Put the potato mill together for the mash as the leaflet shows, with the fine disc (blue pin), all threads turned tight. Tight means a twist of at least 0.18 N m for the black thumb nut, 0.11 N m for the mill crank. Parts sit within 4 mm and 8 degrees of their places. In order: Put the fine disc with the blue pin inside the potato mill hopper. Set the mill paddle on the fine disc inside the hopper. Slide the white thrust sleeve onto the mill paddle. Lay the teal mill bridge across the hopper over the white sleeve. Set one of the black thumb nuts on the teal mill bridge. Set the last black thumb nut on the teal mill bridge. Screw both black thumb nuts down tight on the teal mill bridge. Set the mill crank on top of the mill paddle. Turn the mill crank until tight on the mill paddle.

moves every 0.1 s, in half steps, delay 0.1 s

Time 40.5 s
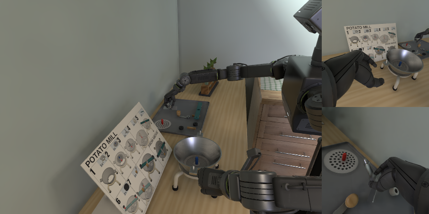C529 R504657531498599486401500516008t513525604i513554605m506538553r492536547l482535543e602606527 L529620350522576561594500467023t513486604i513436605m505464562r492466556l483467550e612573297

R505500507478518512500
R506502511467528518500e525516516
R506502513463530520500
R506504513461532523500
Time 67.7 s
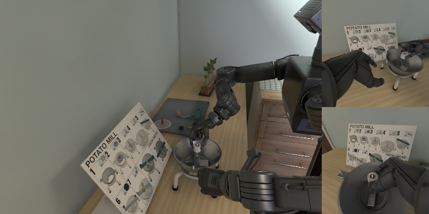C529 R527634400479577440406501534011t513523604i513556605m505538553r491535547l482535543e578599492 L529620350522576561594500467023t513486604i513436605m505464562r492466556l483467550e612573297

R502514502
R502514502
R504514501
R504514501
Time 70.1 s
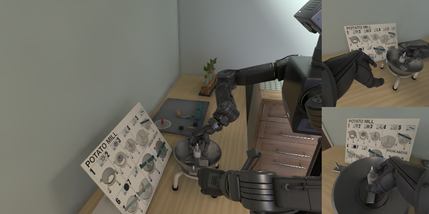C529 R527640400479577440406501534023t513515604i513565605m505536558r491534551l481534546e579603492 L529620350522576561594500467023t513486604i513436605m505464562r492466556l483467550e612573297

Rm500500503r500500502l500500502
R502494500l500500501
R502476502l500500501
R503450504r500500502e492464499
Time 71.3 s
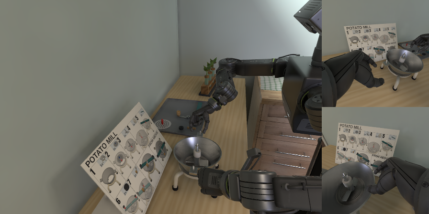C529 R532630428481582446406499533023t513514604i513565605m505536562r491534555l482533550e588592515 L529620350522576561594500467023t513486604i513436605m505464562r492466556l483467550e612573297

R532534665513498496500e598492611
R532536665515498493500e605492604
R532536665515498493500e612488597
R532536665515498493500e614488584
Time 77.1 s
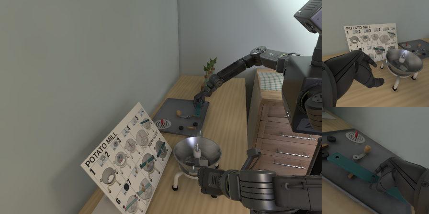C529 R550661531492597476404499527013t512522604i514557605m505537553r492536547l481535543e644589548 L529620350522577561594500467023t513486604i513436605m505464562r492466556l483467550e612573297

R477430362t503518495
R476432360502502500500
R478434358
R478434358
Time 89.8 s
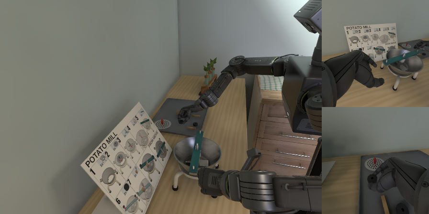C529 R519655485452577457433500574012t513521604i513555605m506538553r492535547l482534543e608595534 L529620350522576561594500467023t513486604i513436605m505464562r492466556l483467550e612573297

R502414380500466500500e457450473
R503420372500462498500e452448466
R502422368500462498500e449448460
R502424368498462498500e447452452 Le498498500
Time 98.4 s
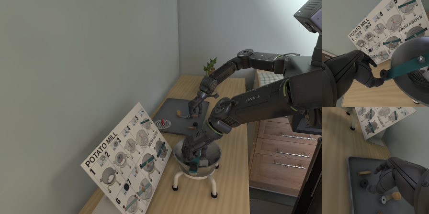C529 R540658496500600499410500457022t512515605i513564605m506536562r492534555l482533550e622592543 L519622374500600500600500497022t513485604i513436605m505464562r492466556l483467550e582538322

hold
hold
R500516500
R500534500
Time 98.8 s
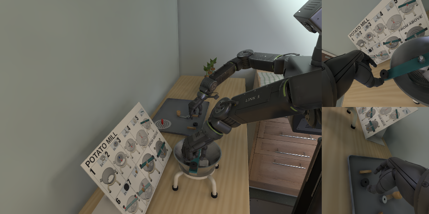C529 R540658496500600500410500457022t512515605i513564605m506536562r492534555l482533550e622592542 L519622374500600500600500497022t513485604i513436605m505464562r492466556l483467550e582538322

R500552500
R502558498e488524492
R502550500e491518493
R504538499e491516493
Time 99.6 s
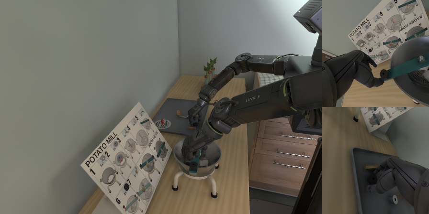C529 R539669496500600500410500457022t512515605i513564605m506536562r492534555l482533550e620597541 L519622374500600500600500497022t513485604i513436605m505464562r492466556l483467550e582538322

R502500500t500505500i499495500
Rt500505500i500495500
Rt500505500i500494500
Rt500505500i500494500
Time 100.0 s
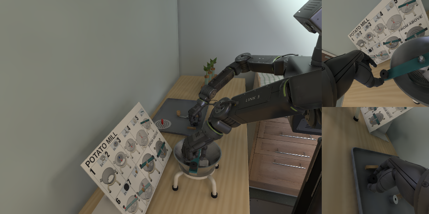C529 R539670496500600500410500457015t512520605i513558606m506536562r492534555l482533550e620597541 L519622374500600500600500497022t513485604i513436605m505464562r492466556l483467550e582538322

Rt500505500i500494500
Rt500503499i500496499
Rt501507498i502492498m500500499r500500499l500500499
Rt501512496i502488496m500500497r500500497l501500498
hold
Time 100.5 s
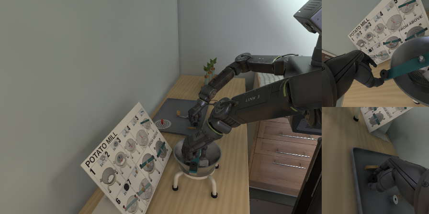C529 R539670496500600500410500457012t513521604i513556606m506536561r492534555l482533549e620597541 L519622374500600500600500497022t513485604i513436605m505464562r492466556l483467550e582538322

Rt501513497i501488497m500500497l501500498
Ri502488497m500500497r500500498l500500498
Rr500500498
Ri502487496m500500497r500500498l500500498
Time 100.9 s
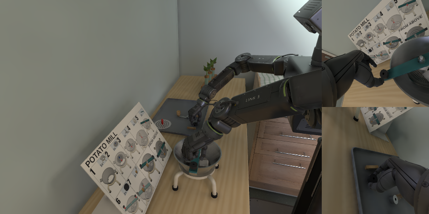C529 R539670496500600500410500457011t513522604i513556606m506536557r492533552l482533547e620597541 L519622374500600500600500497022t513485604i513436605m505464562r492466556l483467550e582538322

hold
Rm500500497r500500498l500501498
hold
hold
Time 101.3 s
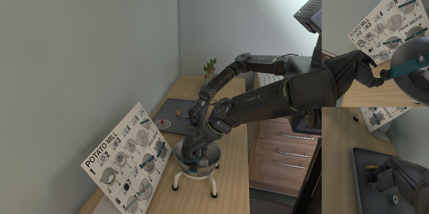C529 R539670496500600500410500457011t512522604i513555605m506536554r492533549l482534544e620597541 L519622374500600500600500497022t513485604i513436605m505464562r492466556l483467550e582538322

R502476498m500501499r500501499l500501499 L504520501
R501452496500496500500 L505538503
R502426486500484500500 L505548503t500494499i500506499m500500499r500500499l500500499
R500410474500472500500 L504544501t500499500i500501500m500499500r500500499l499500500
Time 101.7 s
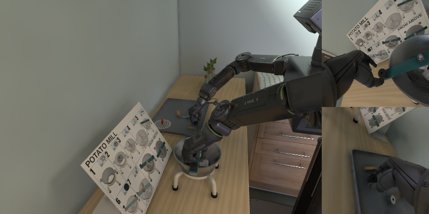C529 R539664495500600500411500455012t512522604i513555605m506537553r492534548l482535543e620594542 L519627374500600500600500497020t513484604i513438605m505464562r492466556l483467550e580541321

R500404462500460500500m500501500r500501499l500500499 L502530500t500493499i500507499m500500499l500500499
R499404456500452500500 Lt500502501i500498501m500500501r500500501l500500501
R498406452500448500500e472464489
R498406452500446500500
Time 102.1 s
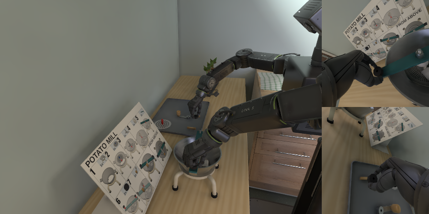C529 R539650489500600501423501437012t512522604i513555605m506538553r492535547l482535543e618589541 L519630374500600500600500497019t513482604i513438605m505464562r492467556l482467550e577544320

R498408450500446498500r499501499
R500410449500446498500 Ll500500499
R499414443498448498500
R498418440498448498500 L504498499
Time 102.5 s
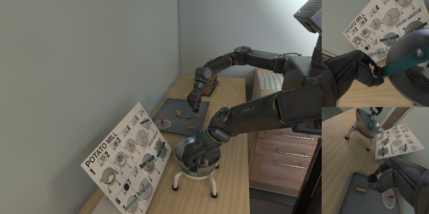C529 R538637482501600501443501418012t512522604i513555605m506538553r491536547l481535542e613584539 L519631374500600500600500497020t513484605i513438606m505463563r492466556l482467550e577544320

R496428430498448498500
R497436421500446500500e435482454
R496450407500448500500e430482445
R494460395500448500500
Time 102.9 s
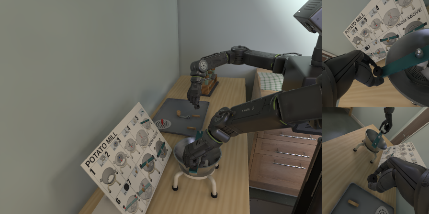C529 R537626470501600501468501405012t512522604i513555605m506538553r491536547l481535542e604582533 L519630374500600500600500497020t513484605i513438606m505463563r492466556l482467550e577544320

R492474382500448500500
R492484369500448498500
R492492359500448500500e414506397
R492498355500448500500e415502383
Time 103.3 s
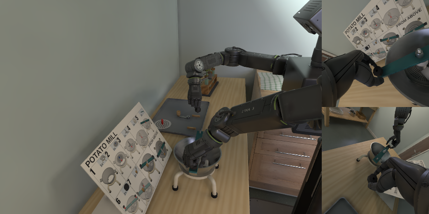C529 R536623451502600501496501400012t512522604i513555605m506538553r491536547l481535542e591582520 L519630374500600500600500497020t513484605i513438606m505463563r492466556l482467550e578544320

R491498353498448500500e419500370
R492502359498450500500e428492364
R495510389498460500500e451496391
R499518425500472502500
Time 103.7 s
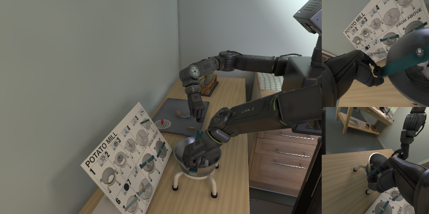C529 R534624430502600501522501403012t512522604i513555605m506538553r491536547l481535542e580581501 L519631374500600500600500497020t513484605i513438606m505463563r492466556l482467550e577544320

R502520461
hold
hold
R502500500498500500500 L502498502
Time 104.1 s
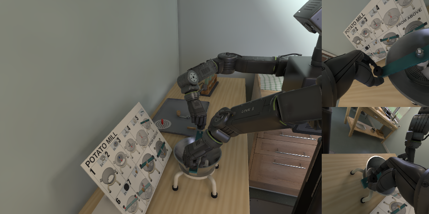C529 R534626425501600502529501404012t512522604i513555605m506538553r491536547l481535542e578581496 L519630374500600500600500497020t513484605i513438606m505463563r492466556l482467550e577544320

hold
hold
hold
R503502504
R503506504502500500500
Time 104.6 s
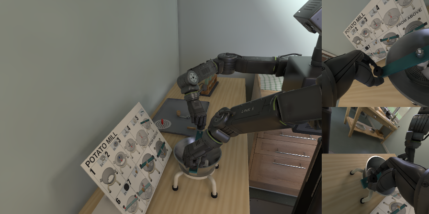C529 R533626425501600501529501404012t512522604i513555605m506538553r491536547l481535542e578582496 L519631374500600500600500497020t513484605i513438606m505463563r492466556l482467550e577544320

R503508504
R502508502
R502508502
R504508501
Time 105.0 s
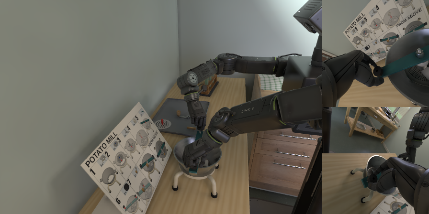C529 R533628425502600502529501404012t512522604i513555605m506538553r491536547l481535542e578582495 L519631374500600500600500497020t513484605i513438606m505463563r492466556l482467550e577544320

R504508501
R504508501
R502508502
R502510502
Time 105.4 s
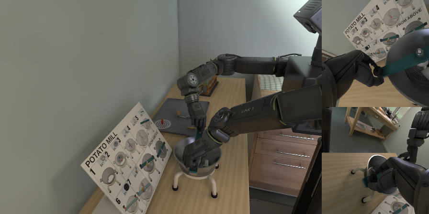C529 R533629425502600502529501404012t512522604i513555605m506538553r491536547l481535542e578583495 L519631374500600500600500497020t513484605i513438606m505463563r492466556l482467550e577544320

R502510502
R502510502
hold
hold
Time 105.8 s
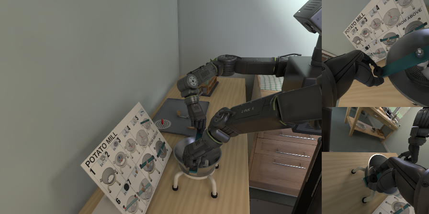C529 R533631425502600502529501404012t513522604i513556605m506538553r491536547l481535542e578584495 L519631374500600500600500497020t513484605i513438606m505463563r492466556l482467550e577544320

hold
Rt502515496i502486496 Lt500496500i500504500
Rt502517495i502484495 Lt500494500i500506500
Lt500494500i500506500
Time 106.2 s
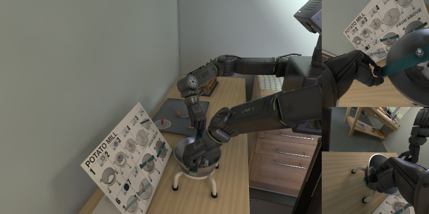C529 R533631425502600502529501404012t513522604i512555605m506538553r491536547l481535542e578584495 L519631374500600500600500497016t513481605i513440606m505463563r492466556l482467550e577544320

Lt500494500i500502500
Ri503483495 Lt500495500
Lt500498499i500505499
Lt500492497i501512497m500500498r500500498l500500499
Lt501486496i502518495m500500497l501500498
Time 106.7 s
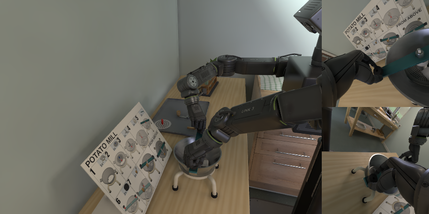C529 R533631425502600502529501404012t513522604i513556605m506538553r491536547l481535542e578584495 L519631374500600500600500497011t513477605i513442606m505463562r492466555l482467550e577544320

R504500501500508502500 L502498502500508500500t502484495i503519494r500500497
R502500502502548502500e512478534 L504498501500548498500m500500497l501499498e518488499
R502500502503592504500 L504500501500592498500r500500498l501500498
R502500502503614504500 L506500501500614500500t501484495m500500497r500500498l500500498
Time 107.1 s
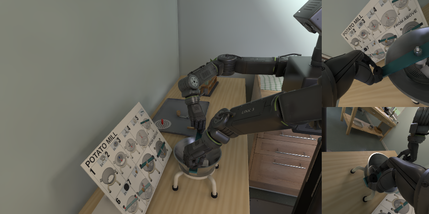C529 R533631425501600503511503401012t513522604i513555605m506538553r491536547l481535542e579582499 L519631374502600500598498479010t513476604i513443605m505463558r492467553l483467547e579542320

R505498503499616504500e530416544 L500496500501614504500t501485495r500500498l500500498e484394631
R505498503496606503500 L498494502503606506500e465412638
R504498501496606503500 L500494502503606504500t502487496m500500497r500500498l500500498e456450609
R504500501498610502500e518384462 L505496503500614498500e454496554
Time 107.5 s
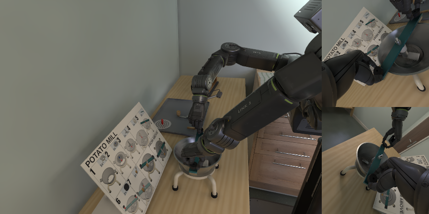C529 R533631425501600503453504412012t512522604i513555606m506538553r491536547l481535542e584568504 L519630374498600500570501428011t513478604i513445605m506463556r492467550l482467545e577530337

R504500501500620502500e507422458 L508498501499622496500t501483495i502515495r500499498l500499498e457530507
R504500501501634504500 L510498500497636496500e452562470
R504498499501642506500 L508500499498642498500m500499499r500499499e451584449
R502498502499616508500t506517495e485486436 L507498495498612498500e458576456
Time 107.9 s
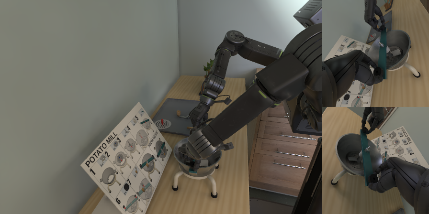C529 R533631425504600503409505459012t511522604i513555605m506538553r491536547l481535542e584556496 L519630375500600501508501400012t512479605i513446605m506463554r492466548l482466543e570536336

R502498500499576508500t504513497i501488496 L505498493498572500500t502486496i501510497r500499499l500499500e471554472
R502498502499534504500t501505499i500496499 L503498495498530500500t501495499i500504499r499500500l500499500
R504498499500502502500t499500500i500501500 L504498499498500500500t500502500i500501500m500501501r500501500l500501500
R504500499502452500500t499499500i501502500 L504498501500450500500t500503500i501500500l500501500
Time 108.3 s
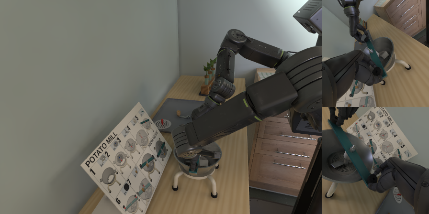C529 R533631425501600502401501489014t511520605i513556605m506538553r491536547l481535542e583555492 L519631374500600500479500402013t512478604i512443605m506463553r492466548l482465543e567542332

R506500499504404501500t499499500i500502500e511516551 L504498501500404500500t501503500
R506498501502376500500t500498500i500502500 L504498501500374500500t501503500i501499499
R504496501500366500500t500497500i500503500 L504496501500366500500t500503500
R500496502498366498500e496588560 L504496499500364500500i500498500
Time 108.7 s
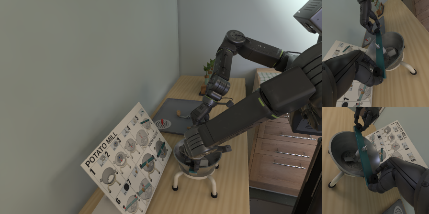C529 R534631425501600505420504440018t511518605i513560606m506538553r491536547l481535542e585558499 L520631375501600500532500405017t512482604i513441605m506463554r492466548l482466543e574536331

R498496500498364498500t500499500 L502498498498364500500
R498498500497360496500t501500500m500499503r500499503l500499503 L502498498498360502500m500500502r500500501l500500501
R500498502497352494500t501501500m500498506 L502498498498354502500m500500505r500499504l501501504e504480522
R504498501495356495500t502505500i500496500m499499509r500498508l501498507 L506498497498360502500t501496500i500503500m500500508r500500507l501501507e490508500
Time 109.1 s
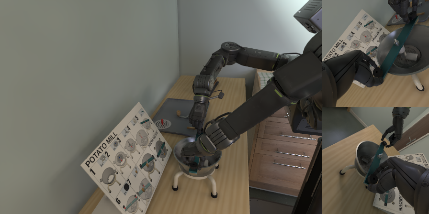C529 R533631425500600507479506402019t511517605i513561606m506537556r491535549l481534545e582576503 L519630375500600501587501451019t512483604i513440605m506464556r492466550l482466544e579530334

R506496499493390495500t501506500i499495500 L509500494498394500500t501495500i500504500e483522485
R506496497495434497500t501506500i500495500 L511502496498436498500i500504500l500500503e484526480
R504498499498476498500t501502500i500499500m500500501 L508500499498478498500t500501500i499504500e492522479
R504498501500516502500t500506498i501494498 L507500503500516498500t500497499i500504499e505526467
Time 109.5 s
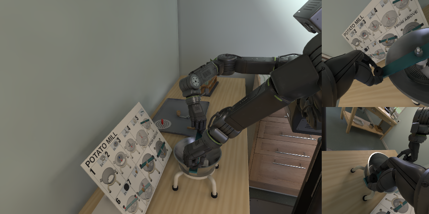C529 R533631425500600503526503403014t513520605i513557606m505537562r491534555l482533550e578584496 L519631374500600500600500495014t513479604i513442606m506463562r492466555l482467550e577533331

R502500502501566504500t500513496i501489496m500500498r500500498l500500498 L504500501500566498500t501491498i501511497m500500498r500500498l500500498
R502498502501608506500t500518495i502484495m500500497l501500498e528442560 L504500501500608500500t501485496i502516495m500500497
R504498501499630506500r500500497 L504498501500634502500t501486496i502517495r500500497
R504496501495636507500t502517495m500500497l501501498e530378521 L504496501500640502500m500500497l501500498e477472559
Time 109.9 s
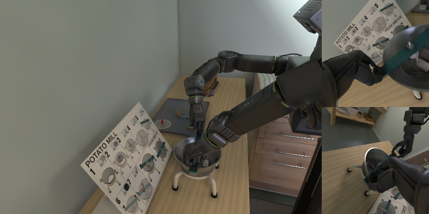C529 R533631425499600506483506402011t512522604i513555605m505537560r491534553l482533548e582577503 L519631374500600500589500455010t513476604i512443605m506463560r492466553l482467548e579532330

R504498501493634505500r500500498e523386494 L504496501502638502500t501488497r500500498e464496541
R506498501493630505500m500500497r500500498l500500498e509428482 L506498501500636500500t501487496m500500497r500500498l501500498e460528505
R506498499493634505500 L508498501500636498500t501485496i502514496r500500498l500500498e457558473
R504496499495642507500m500500497r500500498l500500498 L508498499498642498500e446574469
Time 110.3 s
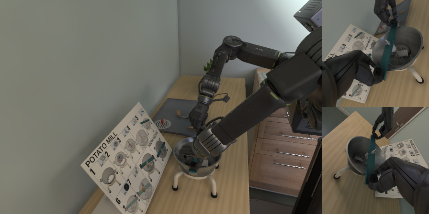C529 R534631425501600505423504436011t510523604i513556605m505537556r491534551l482533546e584563502 L519631375499600501536501407012t512479604i513445605m506463557r492466550l483467546e574534333

R502496500495636509500e478488433 L507498495498632498500i502512496m500500498r499500498l500500498
R502496500497598509500t505515495m500500498r500501498l500501498 L505498493498594498500
Lt503483495m500500498r500499498l500499499
R502496500501524504500m500501499r500501498 L504498499500522500500
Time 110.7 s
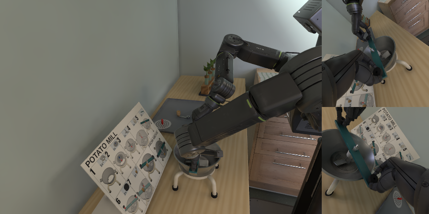C529 R534631425499600503401500488011t511522604i513555605m505537554r491534549l482534544e582561494 L519631374500600500480500402011t512477604i512444605m506463555r492466548l482467544e567542332

Lt502486496i502514496m500499498r500499499l500499499
hold
hold
hold
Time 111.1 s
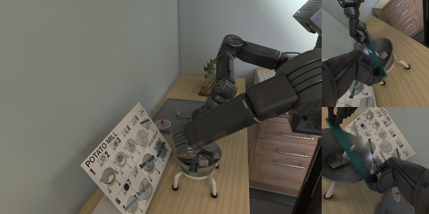C529 R534631425499600504400499492012t511522604i513555605m505538553r492535547l482534543e581561493 L519631374500600500476500403011t512477604i512444605m506462553r492466548l482466543e567543332

R504496499500496500500t503510498i501491498r500501500l500501500 L504498501500494500500t501491498i501509498r500499500
R504496499500486498500t500502500i500499500r500501500l500501500 L504498499500484500500t500499500i500502500r500499500
R504496501497446496500t500499500i500501500r500499500l500499500 L502498502498444500500t500501500i500499500r500501500
R505494503495402493500t500499500i500501500r500499500l500499500 L500500502498402500500t500501500i500499500r500501500
R505494503493372493500t500498500i500501500 L500498502498370500500t501502500i500499500
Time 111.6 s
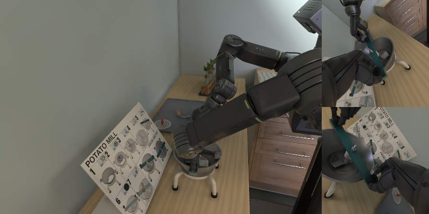C529 R534631425500600504402501478014t510521604i513558605m505538553r492535548l481534543e582562498 L519631374501600500489500401014t511478604i512442606m506462553r492466548l482466543e570540331

R503494506493360497500t500498500i500501500 L500498502500358502500t501502500i500499500
R501496504494360499500 L502498500500356502500t501502500i500499500
R498496502494360501500i501500499 L502498498500358502500
R498498502494356499500 L501498496500354502500
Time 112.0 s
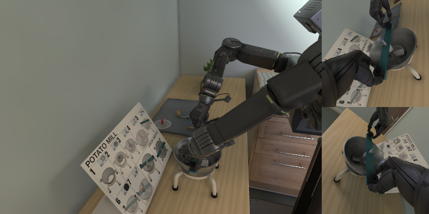C529 R534631425502600503440504420017t510519604i512560606m505538553r492534548l481534543e584572506 L519631375500600500558500418017t512481604i512440606m506462553r492466548l482466543e577533332

R500498500494348499500e470602452 L502498498500350502500t500499500e501480528
R502498500491362497500t502505500i499497500m500499509r500500508l501499507 L506498497498364500500t501499500i501506500m499501510r500500508l500501507e489502508
R504496499492398499500 L510498496498400498500t501499500e485516492
Rr500500506 Li500507500e489520484
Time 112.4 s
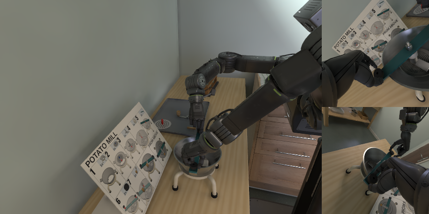C529 R534631425501600502511502401014t511521604i513559605m505536558r492534552l482533547e579585499 L518631375499600501598501480017t511483604i513443606m505464558r492466552l482467547e577531334

R506498499498482500500t501500500i501499500 L510500498498484498500i500506500
R506500499500524500500t500507499i501493499m500500499r500500499l500500499 L506500499498526498500t501497500i500504499e508524462
R504500501502574502500t501513497i502487497m500500497r500500497l500500498 L506500499498574498500t501491498i501510496m500500499r500500499l500500499e517522459
R504498499502614502500t501516495i502485495l501500498 L504500499500614500500t502485497i503516494m500500497r500500497l501500498
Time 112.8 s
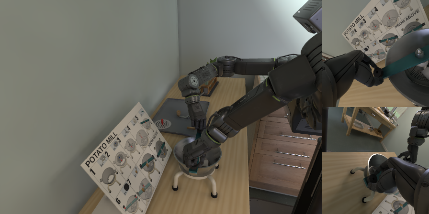C529 R534631425501600501520500402012t512522604i513557605m505536561r492534555l482533550e580585500 L519631374501600500599499488014t513481604i512445606m505463562r492466555l482467550e578534329

R504498501500636502500t502517495i502485495m500500497r500500498l501501498 L502498500502636502500t501485496i503518493e489468553
R504498501496642503500m500500497r500500498l501501498 L502496502503644504500t500487497i503519494m500500497r500500498l501500498e469470570
R505498503496640503500t503518495r500500498l500500498e520388497 L504496501502644502500i503518494m500500497r500500498l500500498e457498548
R504498501496640503500t504517495i502486496m500500497r500500498l500500498e508414474 L506498499500644498500t499485496i503516495r500500498l500500498e455532508
